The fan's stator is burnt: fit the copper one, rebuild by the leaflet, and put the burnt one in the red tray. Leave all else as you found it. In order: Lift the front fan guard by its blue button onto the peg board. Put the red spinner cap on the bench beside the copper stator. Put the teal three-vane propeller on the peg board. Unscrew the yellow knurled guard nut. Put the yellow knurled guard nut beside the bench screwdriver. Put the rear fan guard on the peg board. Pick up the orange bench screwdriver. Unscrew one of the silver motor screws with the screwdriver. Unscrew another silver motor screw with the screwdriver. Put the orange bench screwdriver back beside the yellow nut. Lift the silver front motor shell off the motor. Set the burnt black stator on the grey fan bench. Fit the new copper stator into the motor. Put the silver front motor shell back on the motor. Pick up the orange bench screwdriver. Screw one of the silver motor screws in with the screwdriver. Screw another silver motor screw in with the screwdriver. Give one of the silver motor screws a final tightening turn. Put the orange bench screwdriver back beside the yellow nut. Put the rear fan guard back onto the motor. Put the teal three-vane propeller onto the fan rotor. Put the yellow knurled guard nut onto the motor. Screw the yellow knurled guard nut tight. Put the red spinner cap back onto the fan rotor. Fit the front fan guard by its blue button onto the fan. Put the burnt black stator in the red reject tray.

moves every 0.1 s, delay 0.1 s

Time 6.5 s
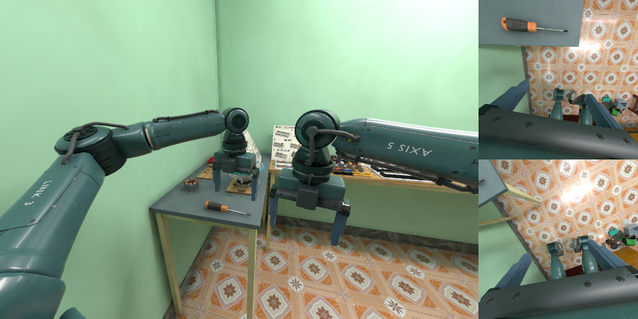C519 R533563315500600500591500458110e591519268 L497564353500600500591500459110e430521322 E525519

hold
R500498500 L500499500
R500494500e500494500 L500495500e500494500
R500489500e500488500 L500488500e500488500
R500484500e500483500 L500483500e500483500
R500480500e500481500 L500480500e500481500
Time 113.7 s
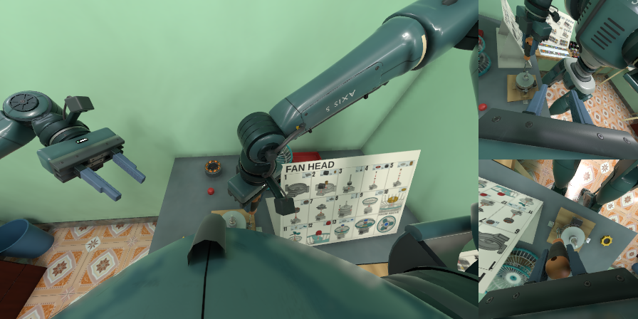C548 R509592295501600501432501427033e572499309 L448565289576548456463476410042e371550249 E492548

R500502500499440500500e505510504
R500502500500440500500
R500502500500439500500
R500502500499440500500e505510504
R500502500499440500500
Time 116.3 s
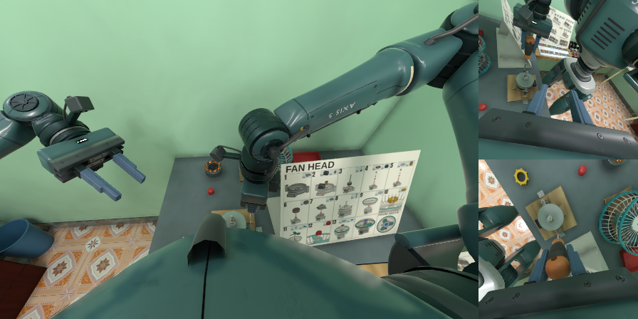C548 R509591295500600500525500597032e578512313 L448565289576548456463476410042e371550249 E492548

R500500500499559501500
R500500500500559501500e498492498
R500500500500559500500
R500500500500558500500e496492498
R500500500500559501500
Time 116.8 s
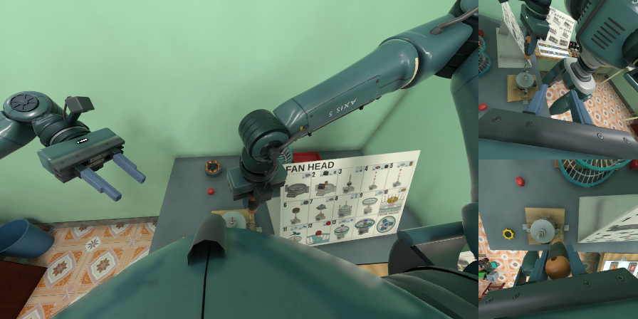C548 R509591295500600501600500509032e576507312 L448566289576548456463476410042e371550249 E492548

R500500500500558501500e497491497
R500500499499559500500
R500499500500559500500e495489496
R500500500500559500500
R500500500500559501500
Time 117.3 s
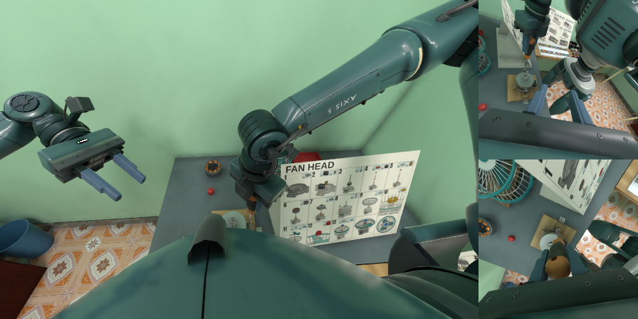C548 R509591295500600501552500415032e574502310 L448565289576548456463475410042e371550249 E492548

R500500500500559501500e495488495
R500499500500559500500
R500499500500559500500
R500500500500559500500
R500500499500559500500e494488495
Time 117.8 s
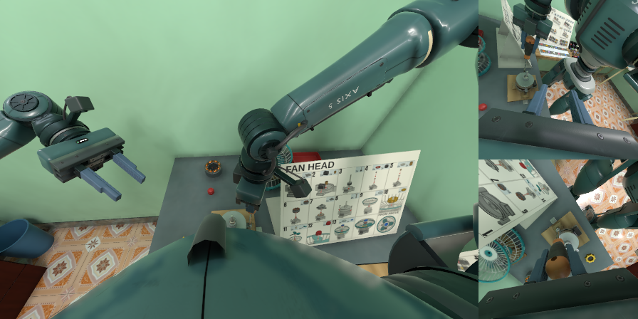C548 R509591295500600500446500416032e572497308 L448565289576548456463476410042e371550249 E492548

R500500500500559500500e492485493
R500500500500558500500
R500500500500559501500e491485491
R500500500500555501500
R500503499500535500500
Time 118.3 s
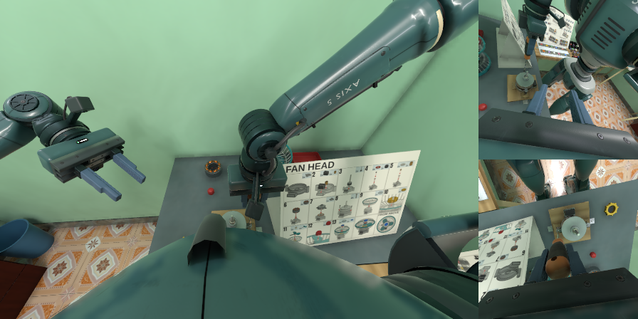C548 R509591295500600500400500501032e568490304 L448565289576548456463476410042e371550249 E492548

R500505500500508500500
R500504501500477500500
R500503500500452500500
R500502500500443500500
R500502500500440500500e508513507
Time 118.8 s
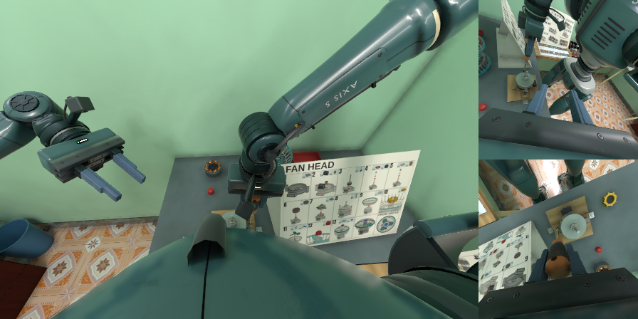C548 R509592295500600500401500485032e568493306 L448565289576548456463476410042e371550249 E492548

R500502500500440500500
R500502500500440500500
R500502500499440500500
R500502500499440500500e507511505
R500502500499440500500
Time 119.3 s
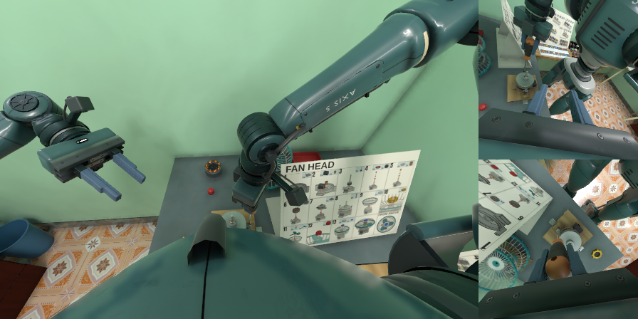C548 R509592295501600501460501408032e571498309 L448565289576548456463476410042e371550249 E492548

R500502500500441500500
R500502500499440500500e506512505
R500502500499440500500
R500502500499440500500e505509503
R500502499499440500500
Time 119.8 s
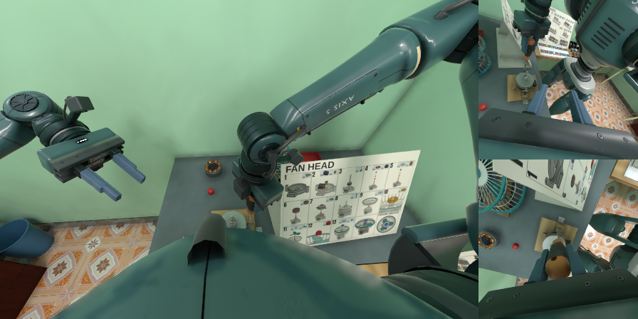C548 R509592295501600501565500424032e574503311 L448565289576548456463476410042e371550249 E492548

R500502499500440500500
R500501499499440500500e505508503
R500501500499441500500
R500501500499440500500
R500501500499440500500e503506501
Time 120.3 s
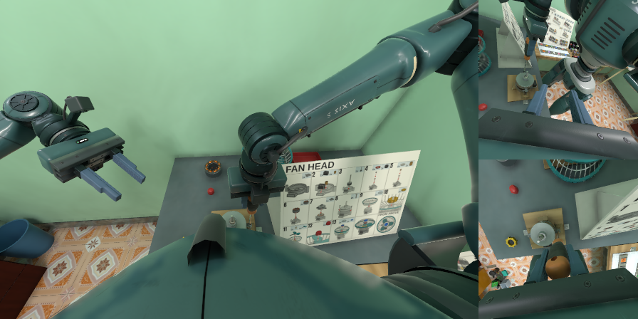C548 R509592295500600501596500527032e576508312 L448565289576548456463476410042e371550249 E492548

R500501500499440500500
R500501499500441500500
R500501499500445500500
R500501500500466500500
hold
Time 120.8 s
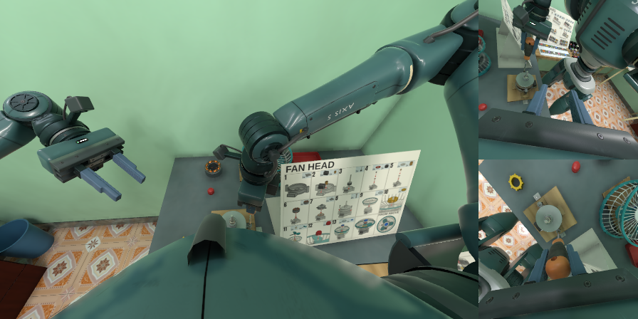C548 R509592295499600500519500598032e578511313 L448565289576548456463476410042e371550249 E492548

hold
hold
R500486500500502500500e503490496
R500471500500507500500e506481491
R500464500500519500500e507478489
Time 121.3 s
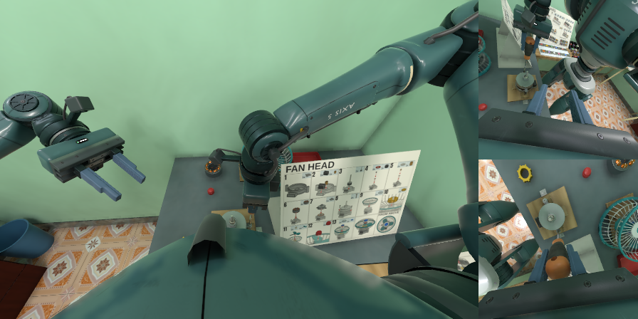C548 R509590295499600500510500599032e578510312 L448565289576548456463475410042e371550248 E492548

R500464500499530500500e506478488
R498465500499535500500e502478488
R493467500500536500500e497477488
R484473499500535500500e486477491
R475480498500534500500e475479495
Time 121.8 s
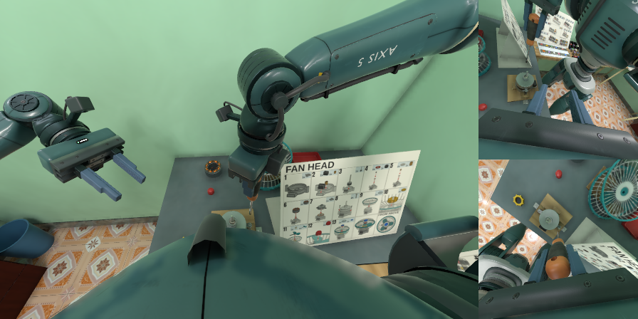C548 R507569295500600500565500576032e578495305 L448565289576548456463475410042e371550249 E492548

R469489498500535500500e467482497
R467496498500535500500e464484497
R466501499500535500500e463486496
R466505499500535501500e462489495
R471513498501535501500
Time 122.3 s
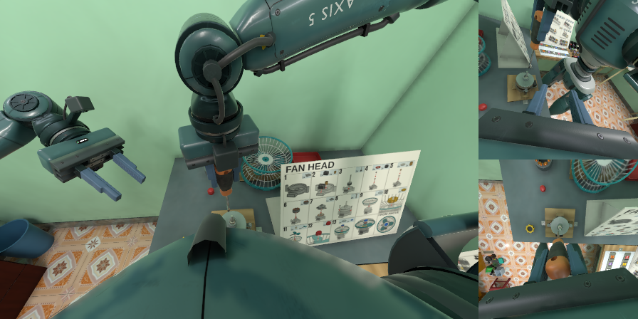C548 R491565294501600500597499526032e562488303 L448565289576548456463476410042e371550249 E492548

R478522498501535501500
R487529499500535501500
R495532500500533501500e480499496
R500533500500522501500e482501497
R501530500500511500500e485506502
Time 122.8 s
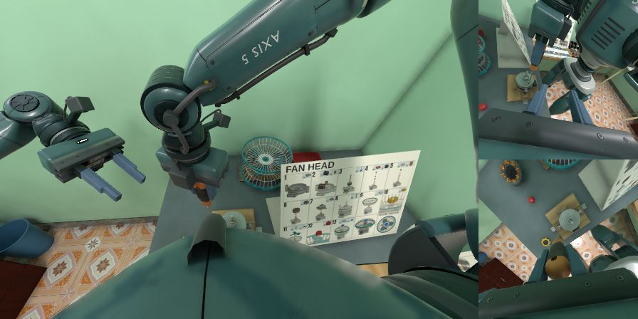C548 R481578293500600501592500461032e546486301 L448565289576548456463475410042e371550249 E492548

R501518500
R500506500
hold
hold
hold
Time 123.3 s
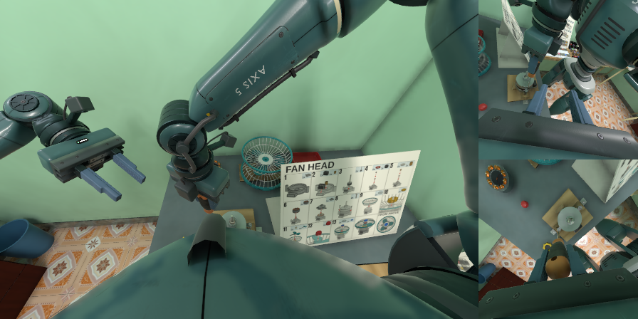C548 R481587293500600501588500452032e542488302 L448565289576548456463476410042e371550249 E492548

R501499500500524500500
R502499499500547500500
R502500499500555500500e489482480
R501500500500555500500
R500499500500555500500
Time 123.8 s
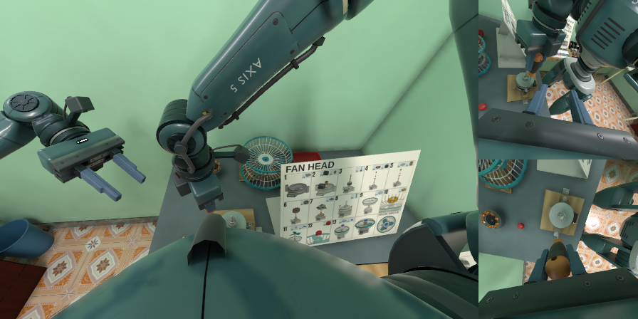C548 R482586293501600500540500408032e539483297 L448565289576548456463475410042e371550249 E492548

R500499500500555501500e486485477
R500499500500555501500
R500499500500555500500e492493487
R500500500500555500500e498499498
R500500501500555500500e499499499
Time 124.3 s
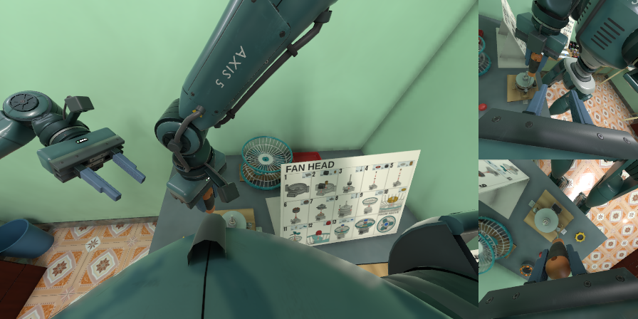C548 R482586293500600500439500421032e533476286 L448565289576548456463476410042e371550249 E492548

R500500500500556500500e499499499
R500500500500555500500e501500500
R500500499500555500500e501500500
R500499500500551500500e499498498
R500499500500532500500
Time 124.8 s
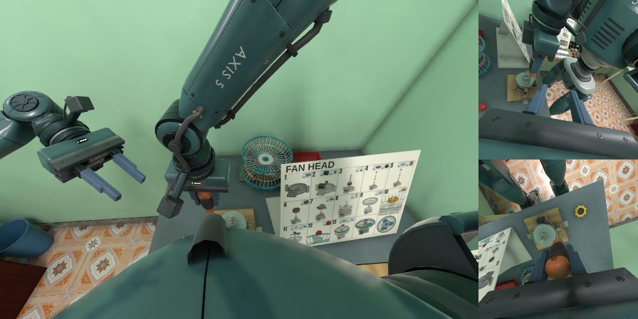C548 R482586293500600500402500522032e532476285 L448565289576548456463476410042e371550249 E492548

R500500500500512500500
hold
hold
hold
R500501500
R500503500
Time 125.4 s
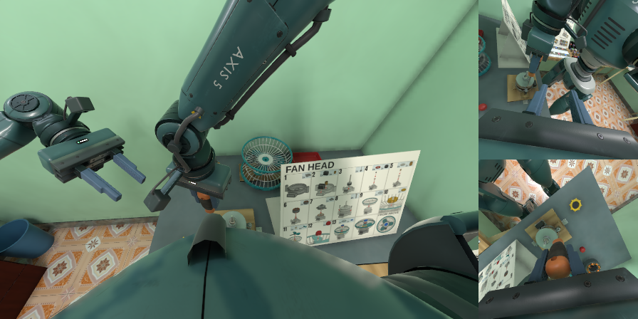C548 R482587293500600500405500532032e531476285 L448565289576548456463476410042e371550249 E492548

R500505500e501504505
R500505500e502505507
R500505500e501504506
R500505500e501504506
R500505500
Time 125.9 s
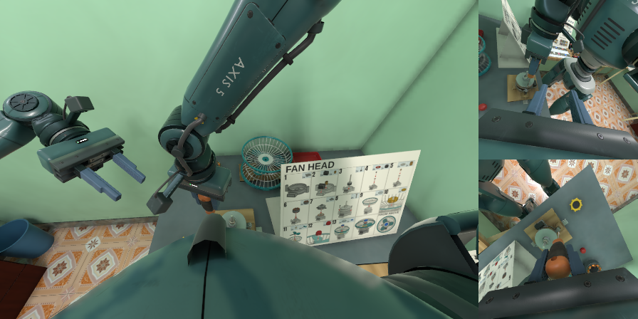C548 R482589293500600500405500532032e531478287 L448565289576548456463476410042e371550249 E492548

R500504500
R500504500
R500505500e500504505
R500505500e501505507
R500505500e501505506
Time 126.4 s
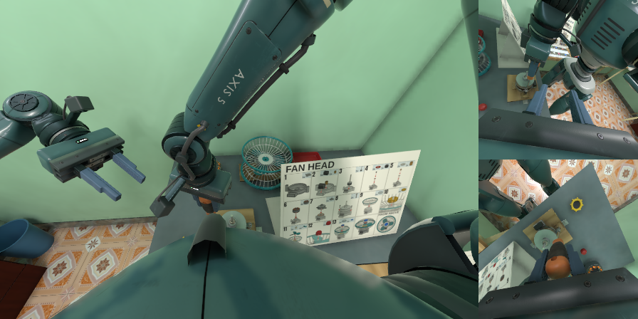C548 R482592293500600500405500532032e531480290 L448565289576548456463476410042e371550249 E492548

R500505500e500504505
R500505500e498503503
R500500500e500499499
Re500499498
hold
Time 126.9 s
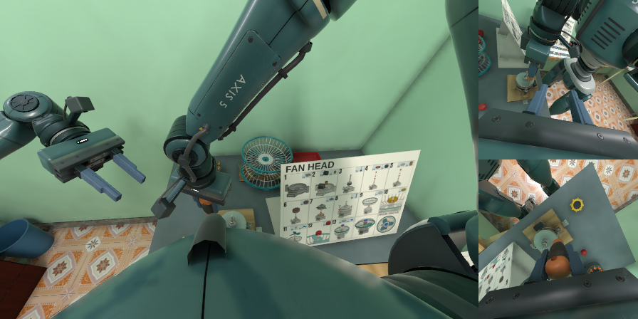C548 R482593293500600500405500532032e531481291 L448565289576548456463475410042e371550249 E492548

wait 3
R500502501
R500504501500496500500
R501504500500475500500
R501504500500453500500
R501504500500443500500
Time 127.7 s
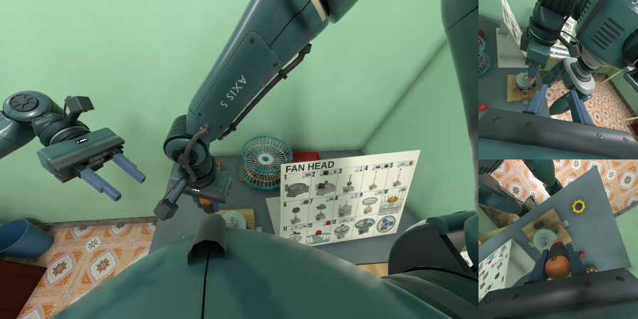C548 R482593293500600500401500516032e532482293 L448565289576548456463476410042e371550249 E492548

R500504500500441500500
R500504500500440500500
R500504501500440500500
R500504501499441500500e511518516
R500504500499441500500e509517514
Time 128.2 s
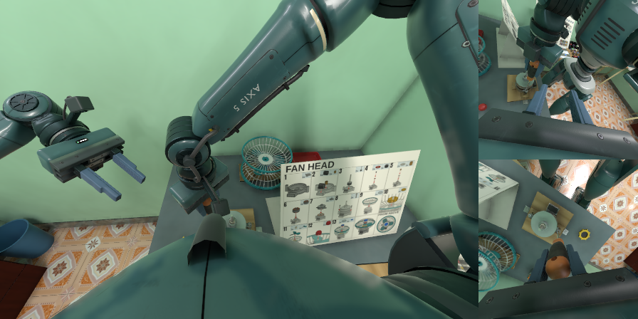C548 R482593293501600500441501419032e540492304 L448565289576548456463476410042e371550249 E492548

R500504500500440500500e508518513
R501504500500440500500e508518512
R501504500500441500500e508517511
R501504500500441500500e507517510
R500504500500440500500e506516509
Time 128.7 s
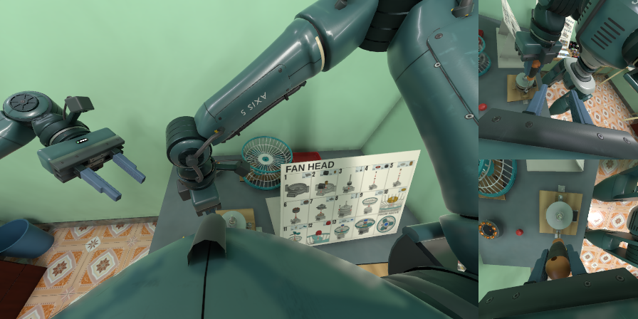C548 R482593293500600501557501418032e545502311 L448565289576548456463476410042e371550249 E492548

R500504501500440499500e505516508
R500503501500441499500e505515507
R501503501500441500500
R501503500500440500500e504512505
R500503500500441500500
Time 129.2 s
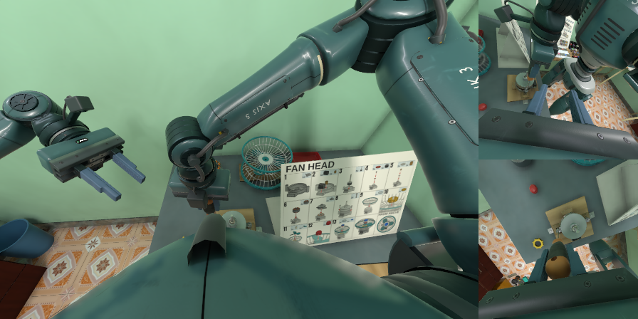C548 R482593293500600501599500516032e548508314 L448565289576548456463476410042e371550249 E492548

R500503500500441499500
R500503500500440499500e502511504
R500503500500441500500
R500502500500444500500
R500502500500465500500
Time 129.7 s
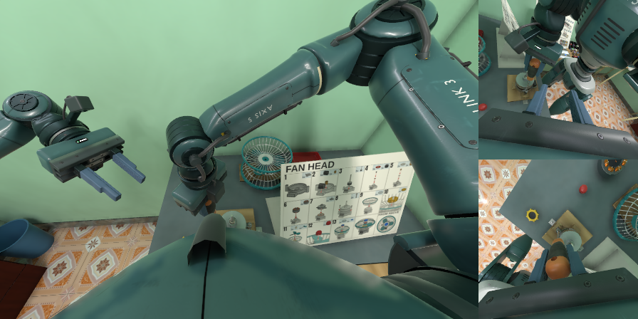C548 R482593293499600501530500595032e549514316 L448565289576548456463476410042e371550249 E492548

hold
R500503500500498500500
hold
R500502501
R500499501
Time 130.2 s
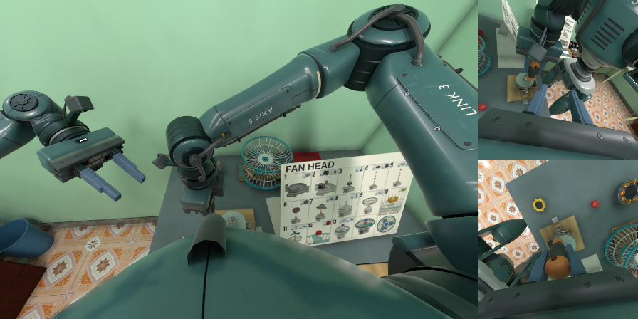C548 R482593293500600501510500600032e550515317 L448565289576548456463476410042e371550249 E492548

R500495500
R500495500
R501497500500504500500
R500499500500525500500e499493498
R500500500500547500500
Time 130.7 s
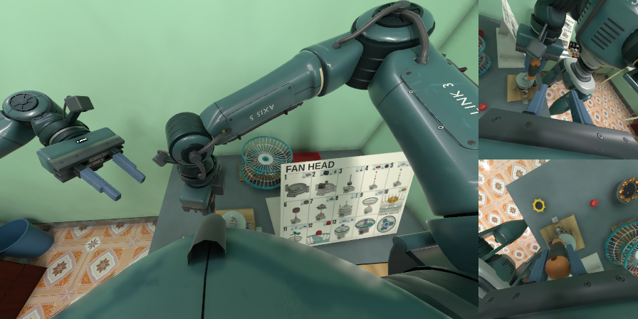C548 R482591293499600500526500597032e550513316 L448565289576548456463475410042e371550249 E492548

R500500500500557501500e497489496
R500500500500558501500
R500500500499558501500e496488495
R500500500499559500500
R500500500500559500500
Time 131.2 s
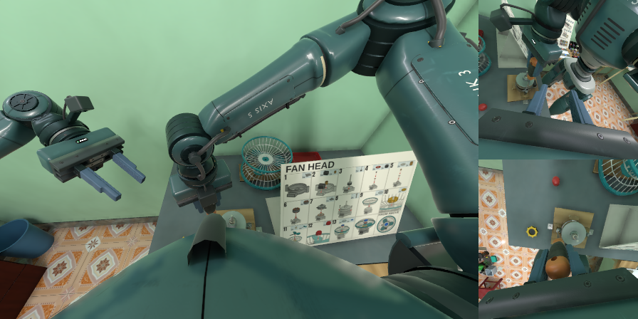C548 R482591293500600501595500532032e548508314 L448565289576548456463476410042e371550249 E492548

R499499500500559500500e495487494
R500499500500559501500
R500500500500559501500e495485492
R500500500500558500500
R500499500499559500500
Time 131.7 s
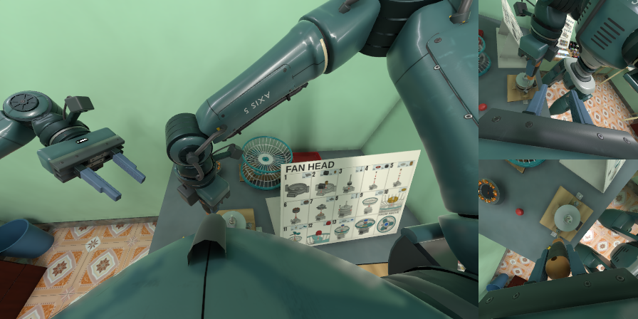C548 R482591293500600501570500428032e546501311 L448565289576548456463475410042e371550249 E492548

R500500500500559501500e493485490
R500500500500559501500
R500500500500558500500e491482486
R500500500500559500500
R500499500500559500500
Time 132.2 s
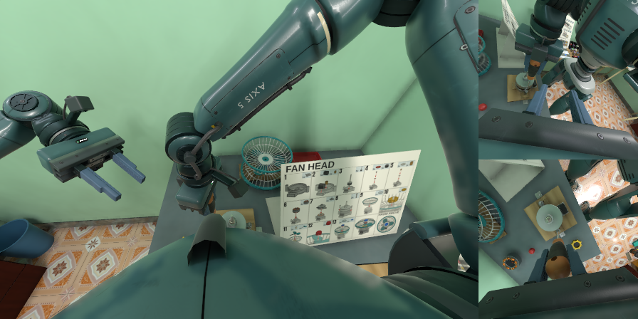C548 R482591293500600500455500411032e540490303 L448565289576548456463475410042e371550249 E492548

R500499500499559500500e488482482
R500500500500558500500
R500500500500558500500
R500500500500559500500
R500500500500554500500
